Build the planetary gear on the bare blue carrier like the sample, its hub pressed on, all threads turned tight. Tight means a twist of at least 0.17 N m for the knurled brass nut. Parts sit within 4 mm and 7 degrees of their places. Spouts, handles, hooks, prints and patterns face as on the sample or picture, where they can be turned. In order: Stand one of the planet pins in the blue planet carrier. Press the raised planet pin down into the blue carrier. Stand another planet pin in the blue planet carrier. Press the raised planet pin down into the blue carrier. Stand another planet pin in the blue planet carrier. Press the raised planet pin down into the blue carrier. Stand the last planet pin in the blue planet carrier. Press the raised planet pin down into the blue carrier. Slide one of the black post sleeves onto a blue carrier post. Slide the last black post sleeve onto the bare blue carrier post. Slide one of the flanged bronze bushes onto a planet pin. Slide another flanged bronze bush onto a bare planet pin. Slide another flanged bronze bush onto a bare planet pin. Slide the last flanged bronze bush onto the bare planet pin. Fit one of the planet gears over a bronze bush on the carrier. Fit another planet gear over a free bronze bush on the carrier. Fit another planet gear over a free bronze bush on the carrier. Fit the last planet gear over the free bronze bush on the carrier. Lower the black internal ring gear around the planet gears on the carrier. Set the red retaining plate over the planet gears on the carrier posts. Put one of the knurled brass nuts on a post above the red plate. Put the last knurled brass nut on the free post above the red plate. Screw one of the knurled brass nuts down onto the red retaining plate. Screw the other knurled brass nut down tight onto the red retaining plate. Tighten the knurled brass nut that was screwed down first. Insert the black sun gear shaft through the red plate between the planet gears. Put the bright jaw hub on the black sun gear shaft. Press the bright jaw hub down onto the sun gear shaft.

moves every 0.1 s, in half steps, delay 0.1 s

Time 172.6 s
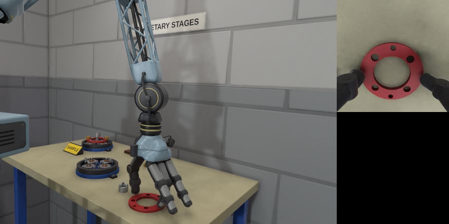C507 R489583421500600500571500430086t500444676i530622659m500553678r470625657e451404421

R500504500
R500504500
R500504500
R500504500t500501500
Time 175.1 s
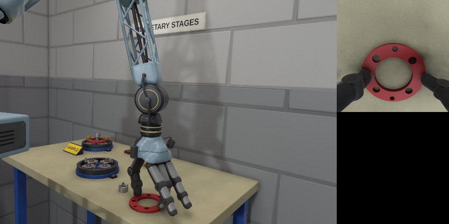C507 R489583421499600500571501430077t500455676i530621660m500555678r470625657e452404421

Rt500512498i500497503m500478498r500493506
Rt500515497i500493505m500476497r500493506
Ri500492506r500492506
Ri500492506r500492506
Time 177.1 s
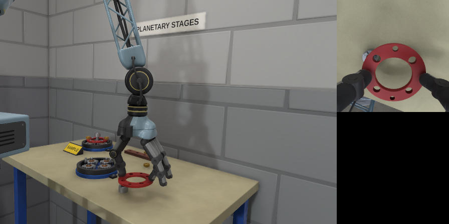C507 R477571435500600500597500477074t500455676i530597676m500552678r470596676e435395421

R470488533500462500500
R470488533501462501500
R470490533501462501500
R473490533500462500500
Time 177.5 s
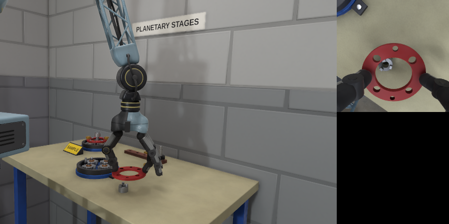C507 R470569443500600500600500509074t500455676i530597676m500552678r470596676e430393421

R472490534500462500500
R470490533500462500500
R472490531500462500500
R472492534500462500500
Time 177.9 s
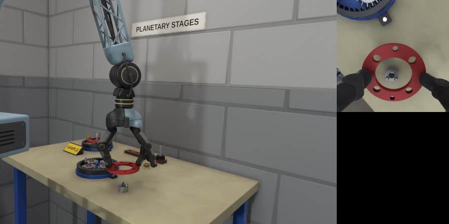C507 R465567449500600500594500533074t500455676i530597676m500552678r470596676e427392422

R472492534500462500500
R472492534500462500500
R470492533500462500500
R470494533500462500500
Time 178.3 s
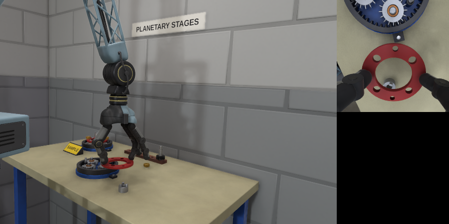C507 R458566457501600500579500561074t500455676i530597676m500552678r470596676e423391423

R470494533501462501500
R470494533501462501500
R470494533500462500500
R472494534500462500500
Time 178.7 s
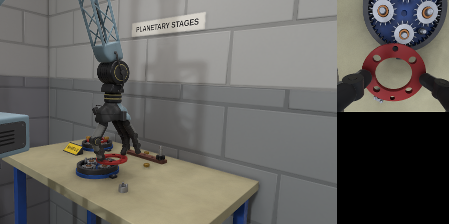C507 R452565464500600500559500581074t500455676i530597676m500552678r470596676e421391424

R472496534500462500500
R473496533500462500500
R470498533500462500500
R470498533500462500500
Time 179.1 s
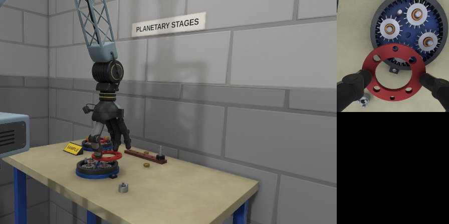C507 R447564470500600500537500593074t500455676i530597676m500552678r470596676e420391425

R470500533501462501500
R473502533501462501500
R473506530500464500500
R475508529500468500500
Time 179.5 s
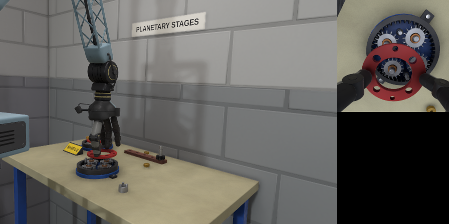C507 R440565478500600500506500600074t500455676i530597676m500552678r470596676e419393428

R479510525500474500500
R487512518501480499500
R490514509503486500500
R493512504
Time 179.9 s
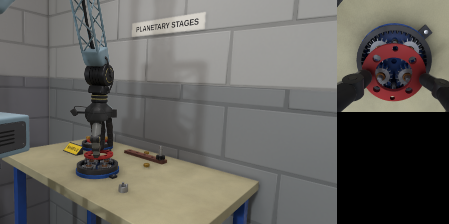C507 R436568482501600500490500599074t500455676i530597676m500552678r470596676e420395432

R499506501500498500500
hold
hold
hold
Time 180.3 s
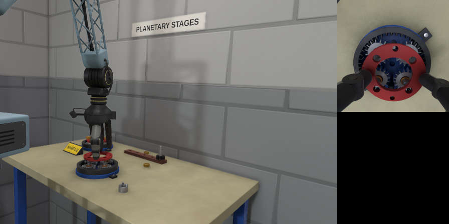C507 R436569482501600500489500599074t500455676i530597676m500552678r470596676e420396433

R500498497
R502500496
R502502496
R500506497
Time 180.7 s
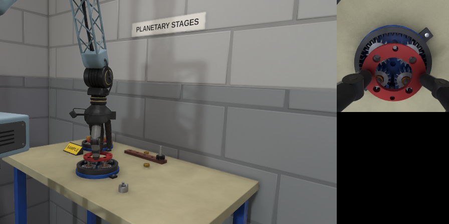C507 R436570482501600500489500599074t500455676i530597676m500552678r470596676e420396433

R500508500
R500510500
R500508500
R499508499
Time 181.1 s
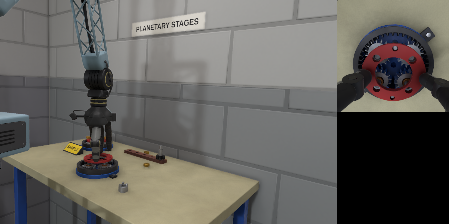C507 R436572482501600500489500599074t500455676i530597676m500552678r470596676e421397435

R500508500
R500510500
R500508500
R500506500
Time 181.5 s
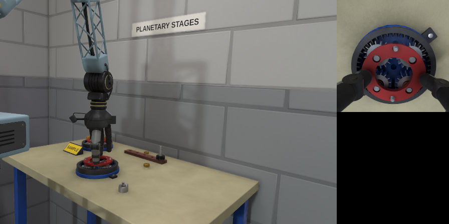C507 R436574482501600500489500599074t500455676i530597676m500552678r470596676e421399436

hold
R500502500
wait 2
Rt500513498i500501499m500478498
Rt500503500i500510494m500488500r500510495
Rt500489500i500517490m500501500r500520488
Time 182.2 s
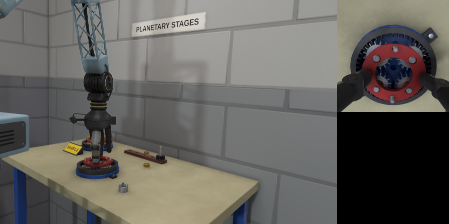C507 R436574482501600500489500599074t500455676i530599674m500552678r470598675e421399436

Rt500483500i500520487m500508500
R500502497t500482500i500517488m500511500r500516489
Rt500484500i500512490m500511500r500512491
Rt500492500i500507494m500504500r500509493
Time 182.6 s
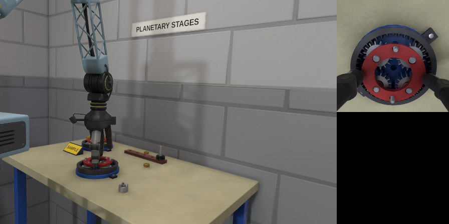C507 R436574482501600500489500599100t500438676i530621660m500561678r470620661e421399436

Rt500499500m500500499
R500496500t500502500m500499500
R500490500m500499500
R503480506500498500500t500506500m500497500
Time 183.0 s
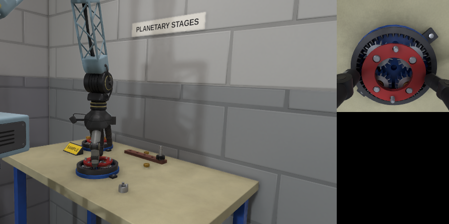C507 R436574482501600500489500599101t500437676i530625657m500561678r470625657e421398436

R509470513500496500500t500508500m500493500
R521468532500492500500t500511500m500491500
R535474552500484500500m500489500
R548486573500478500500t500506500m500489500
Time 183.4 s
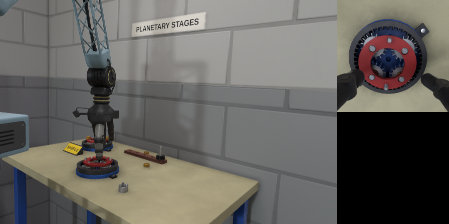C507 R440568488501600500482500598083t500446676i530625657m500552678r470625657e423397433

R556496587501474499500t500505500m500488500
R561502593501474499500t500507500m500488500
R560506595501472499500t500509500m500488500
R560510595501472499500t500511500m500489500
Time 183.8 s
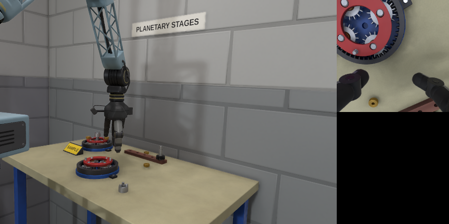C507 R453568507501600501464500593062t500453676i530625657m500538678r470625657e432405440

R560514595503472497500t500512500m500495500
R560516592503474497500t500512500m500495500
R557518589503474497500t500501500m500498500
R552520583503476500500t500504499i500498502m500491499r500498501
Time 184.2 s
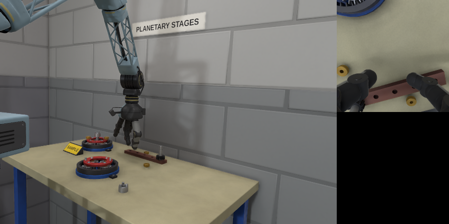C507 R465571527501600501446500584043t500464676i530625657m500531678r470625657e441418448

R549522574503478500500t500502500i500501500m500499500r500499500
R543520564503480497500t500506500m500499500r500501499
R533518554503484497500
R525518545501488499500t500504499i500499501m500494499r500500501
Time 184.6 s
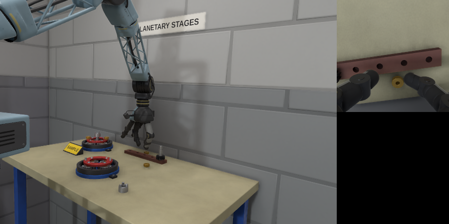C507 R474575541501600502434499575037t500468676i530625657m500528678r470625656e447431454

R523518534503490500500t500508497i500496504m500485496r500493506
R516516523503492500500t500501500i500500499m500501500r500499500
R508512512i500501499r500503497
Rr500505496
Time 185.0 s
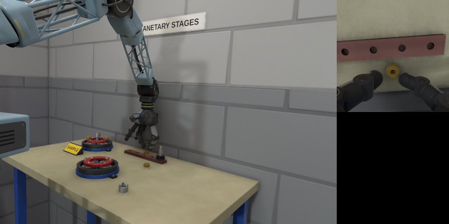C507 R477578546501600503430498571030t500471675i530623658m500524677r470619662e450437457

R500504500m500504501r500505496
Rr500504496
Rr500502498
Rr500503498
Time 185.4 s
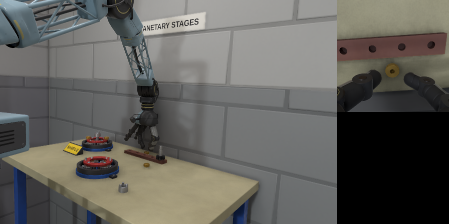C507 R477579546501600503430498571034t500470676i530625657m500528678r470622659e450437457

R500506500r500504496
R500516500r500502498
R499524499
R500522500
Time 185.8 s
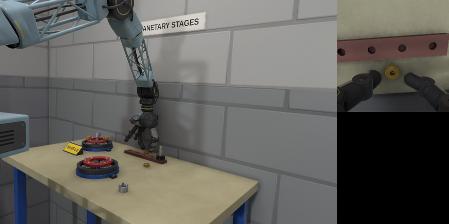C507 R477581546501600503430498571035t500470676i530625657m500528678r470625656e450438457

R500516500t500503500m500497500
R500510500t500505500m500496500
Rm500495500
Rt500505500m500496500
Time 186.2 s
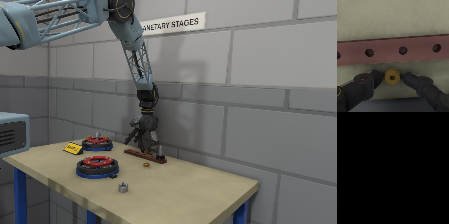C507 R477584546501600503430498571027t500474676i530625657m500524678r470625657e451441458

Rt500505500m500495500
Rt500505500m500496500
Rt500505500m500495500
Rt500502499i500499501m500497499r500499501
Rt500505498i500496503m500491497r500494505
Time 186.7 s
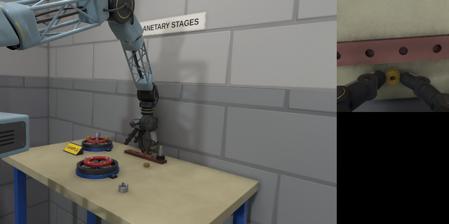C507 R477584546501600503430498571020t500478676i530625657m500521679r470625657e451440458

Rt500508496i500493506m500485494r500493506
Ri500493506r500492506
R500494500t500510497i500492506m500485495r500492506
R500482500i500492506m500486495r500492506
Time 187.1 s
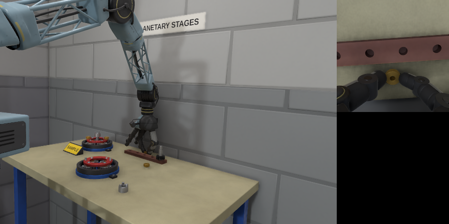C507 R477584546501600503430498571018t500478675i530617664m500519678r470616664e451440458

R495466488500498500500i500492506r500492505
R486452467500494500500i500492505m500489496r500492505
R474448442500490500500t500505499i500492505m500495499r500492505
R464456422500488500500t500496503i500515488m500508505r500517488
